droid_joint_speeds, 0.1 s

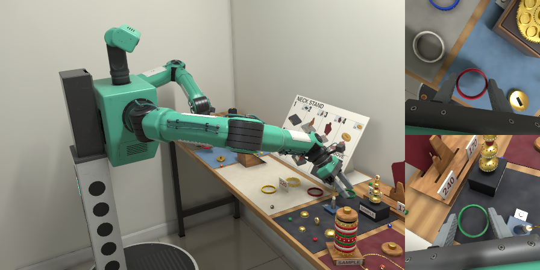R joints 100 64 -122 88 -130 66 98, 663 -614 46, 36 -56 -75, -84 -54 1, 56. L joints 96 27 -109 124 -102 78 121, 442 72 44, 13 6 -99, 39 -92 0, 55. Torso joints 564. Base. Camera -236 -1471 732, 36 86 -36, 91 -42 -7

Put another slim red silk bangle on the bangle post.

[0.21, 0.10, 0.13, 0.57, -0.01, 0.37, -0.04, 0.50, 0.29, 0.16, 0.30, -0.17, 0.49, 0.22, -0.42, 0.50, -0.001, 0.000, 0.000, 0.00]
